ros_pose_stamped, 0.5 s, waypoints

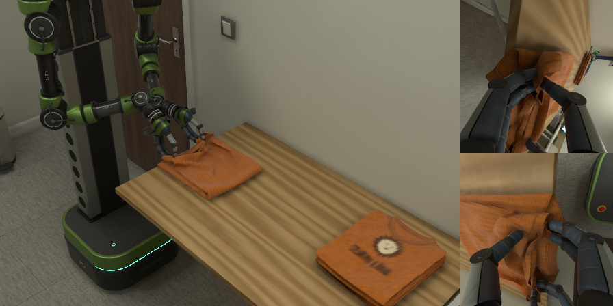R 402 48 823, 36 2 -93, -93 -5 -36, 40, tips 0 -29 145, 12 28 146, -12 28 147. L 404 212 822, 77 17 -62, 60 14 79, 0, tips 0 9 146, 12 -6 146, -12 -5 146. Base. Camera 1893 -1016 2109, -60 56 -58, 68 73 0
right_pose: {position: {x: 0.4022, y: 0.0477, z: 0.8230}, orientation: {x: -0.713, y: 0.677, z: -0.128, w: 0.133}}
right_gripper: {position: 0.0405}
right_thumb: {thumb_x: 0.0000, thumb_y: -0.0294, thumb_z: 0.1455}
right_index: {index_x: 0.0115, index_y: 0.0281, index_z: 0.1464}
right_middle: {middle_x: -0.0115, middle_y: 0.0281, middle_z: 0.1466}
left_pose: {position: {x: 0.4035, y: 0.2117, z: 0.8223}, orientation: {x: 0.561, y: 0.703, z: 0.342, w: 0.273}}
left_gripper: {position: 0.0000}
left_thumb: {thumb_x: 0.0000, thumb_y: 0.0086, thumb_z: 0.1455}
left_index: {index_x: 0.0115, index_y: -0.0060, index_z: 0.1460}
left_middle: {middle_x: -0.0115, middle_y: -0.0046, middle_z: 0.1462}
base: {forward: 0.0000, left: 0.0000, turn_left: 0.000}

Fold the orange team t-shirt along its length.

right_pose: {position: {x: 0.4037, y: 0.0480, z: 0.8171}, orientation: {x: -0.714, y: 0.678, z: -0.120, w: 0.126}}
right_gripper: {position: 0.0348}
right_thumb: {thumb_x: 0.0000, thumb_y: -0.0254, thumb_z: 0.1455}
right_index: {index_x: 0.0115, index_y: 0.0242, index_z: 0.1464}
right_middle: {middle_x: -0.0115, middle_y: 0.0241, middle_z: 0.1466}
left_pose: {position: {x: 0.4033, y: 0.2116, z: 0.8224}, orientation: {x: 0.561, y: 0.703, z: 0.342, w: 0.273}}
left_thumb: {thumb_x: 0.0000, thumb_y: -0.0126, thumb_z: 0.1342}
left_index: {index_x: 0.0115, index_y: 0.0088, index_z: 0.1392}
left_middle: {middle_x: -0.0115, middle_y: 0.0114, middle_z: 0.1382}
base: {forward: -0.0002, left: -0.0001, turn_left: 0.000}
